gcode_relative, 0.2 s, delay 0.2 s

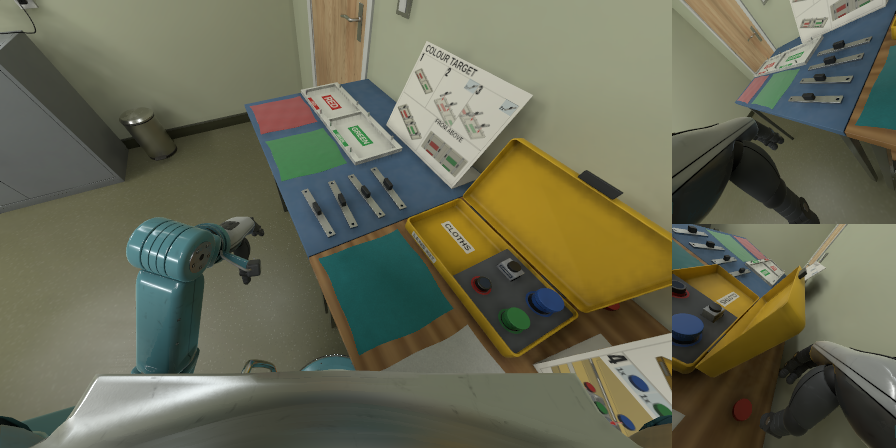R 289 -660 135, 0 0 -100, 98 18 0, 56, tips 15 12 124, 21 82 125, 4 82 125. L 370 184 112, -4 0 -100, -100 0 4, 96, tips 15 12 123, 21 -106 124, 4 -106 125. Base. Head 0 55. Camera 139 0 557, 57 0 -82, 0 -100 0

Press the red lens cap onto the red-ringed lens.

T1 G91 G1 X0.8 Y2.5 Z-33.2 A0.0 B0.0 C0.0 S55.7
